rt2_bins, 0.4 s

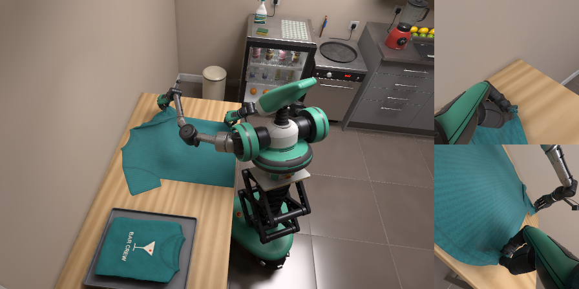R 433 113 40, 32 -12 -94, 34 94 0, 1, tips 15 36 125, 21 51 126, 4 52 126, -12 47 122, -28 49 110. L 719 460 60, 21 -16 -96, -60 -80 1, 0, tips 14 -38 125, 21 -52 126, 4 -52 126, -12 -47 122, -28 -49 110. Base. Camera -767 720 1364, 61 -27 -75, -35 -94 5

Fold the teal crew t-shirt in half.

0 132 126 125 130 131 131 255 128 128 128 128 128 128 128 128 128 128 128 128 128 128 128 141 115 113 138 140 99 254 128 128 128 128 128 128 128 128 128 128 128 128 128 128 128 128 128 128
